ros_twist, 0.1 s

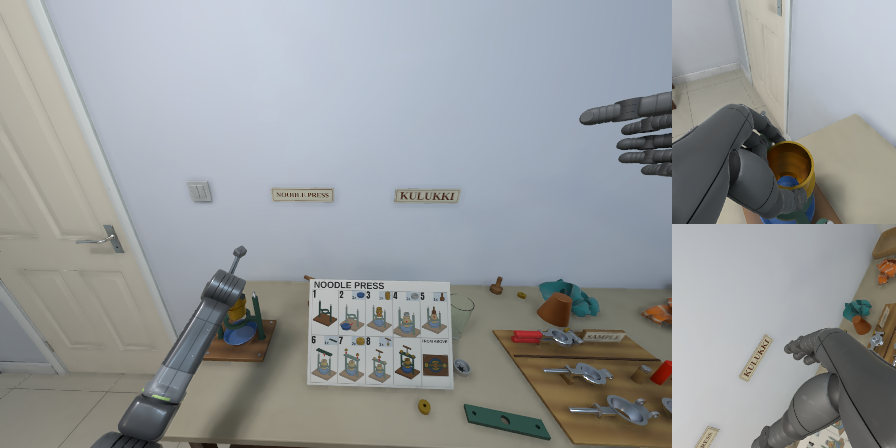R 355 -299 694, 87 45 -21, 43 -89 -15, 96, tips 15 -12 123, 21 106 124, 4 106 125, -13 107 122, -28 104 102. L 634 339 204, 58 -12 -81, -20 -98 0, 33, tips 15 -13 125, 15 -79 125, 6 -45 63, -10 -43 56, -22 -42 51. Base. Camera 85 1 695, 91 2 -40, 2 -100 0

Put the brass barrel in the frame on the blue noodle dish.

right_twist: {linear: {x: 0.000, y: 0.000, z: 0.000}, angular: {x: 0.00, y: 0.00, z: 0.00}}
right_gripper: {position: 0.096}
right_thumb: {thumb_x: 0.000, thumb_y: 0.000, thumb_z: 0.000}
right_index: {index_x: 0.000, index_y: 0.000, index_z: 0.000}
right_middle: {middle_x: 0.000, middle_y: 0.000, middle_z: 0.000}
right_ring: {ring_x: 0.000, ring_y: 0.000, ring_z: 0.000}
right_little: {little_x: 0.000, little_y: 0.000, little_z: 0.000}
left_twist: {linear: {x: 0.001, y: 0.001, z: -0.004}, angular: {x: -0.02, y: 0.03, z: 0.03}}
left_gripper: {position: 0.018}
left_thumb: {thumb_x: 0.000, thumb_y: 0.000, thumb_z: 0.000}
left_index: {index_x: 0.000, index_y: 0.000, index_z: 0.000}
left_middle: {middle_x: 0.000, middle_y: 0.000, middle_z: 0.000}
left_ring: {ring_x: 0.000, ring_y: 0.000, ring_z: 0.000}
left_little: {little_x: 0.000, little_y: 0.000, little_z: 0.000}
cmd_vel: {linear: {x: 0.000, y: 0.000}, angular: {z: 0.00}}
